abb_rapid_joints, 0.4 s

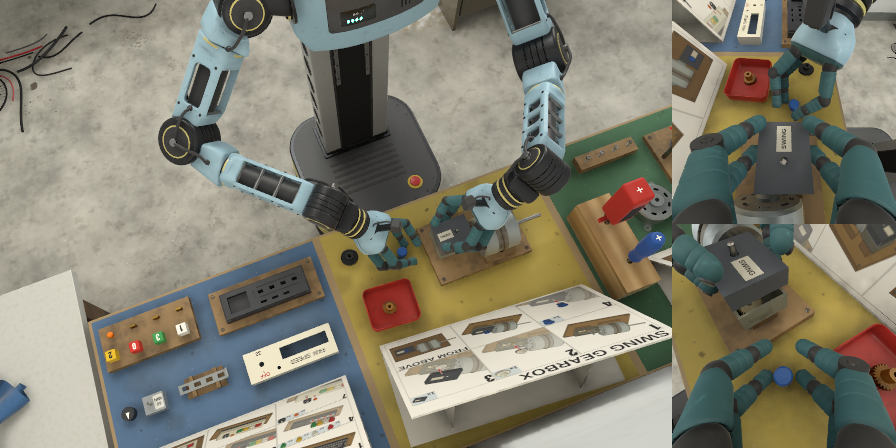R joints 26 46 -44 109 -119 50 -105, 507 -95 31, 41 58 -70, 82 -57 0, 22, tips 19 -19 131, 19 20 131, -19 20 131, -19 -20 131. L joints 43 13 -35 82 -110 84 -141, 522 -19 97, -1 -69 -73, -100 1 0, 36, tips 19 26 131, 19 -26 131, -19 -33 132, -19 33 132. Torso joints 667. Base. Camera 826 -289 1165, -35 7 -93, 35 93 -7
T_ROB_R: MoveAbsJ [26.3,45.6,-43.9,108.6,-119.0,50.2,-104.9], vmax, fine, tool0;
T_ROB_R: g_MoveTo 22.4;
T_ROB_R: Set_thumb [18.6,-19.1,131.4];
T_ROB_R: Set_index [18.6,19.5,131.3];
T_ROB_R: Set_middle [-18.6,20.4,131.0];
T_ROB_R: Set_ring [-18.6,-19.9,131.4];
T_ROB_L: MoveAbsJ [42.8,13.5,-35.4,82.3,-110.2,84.3,-141.3], vmax, fine, tool0;
T_ROB_L: g_MoveTo 35.5;
T_ROB_L: Set_thumb [18.6,26.1,131.0];
T_ROB_L: Set_index [18.6,-25.6,131.0];
T_ROB_L: Set_middle [-18.6,-32.6,132.0];
T_ROB_L: Set_ring [-18.6,32.6,132.1];
Set_torso [666.7];
Set_base [0.0,0.0,0.0];

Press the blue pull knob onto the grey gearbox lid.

T_ROB_R: MoveAbsJ [26.1,45.5,-44.1,108.2,-119.2,49.8,-105.1], vmax, fine, tool0;
T_ROB_R: g_MoveTo 4.5;
T_ROB_R: Set_thumb [18.6,-9.5,131.4];
T_ROB_R: Set_index [18.6,10.1,131.3];
T_ROB_R: Set_middle [-18.6,12.5,131.0];
T_ROB_R: Set_ring [-18.6,-10.5,131.4];
T_ROB_L: MoveAbsJ [41.6,13.6,-36.0,81.0,-110.5,82.6,-143.2], vmax, fine, tool0;
T_ROB_L: g_MoveTo 36.0;
T_ROB_L: Set_thumb [18.6,25.6,131.4];
T_ROB_L: Set_index [18.6,-25.9,131.1];
T_ROB_L: Set_middle [-18.6,10.9,114.0];
T_ROB_L: Set_ring [-18.6,-11.3,113.1];
Set_base [-0.1,0.0,0.0];
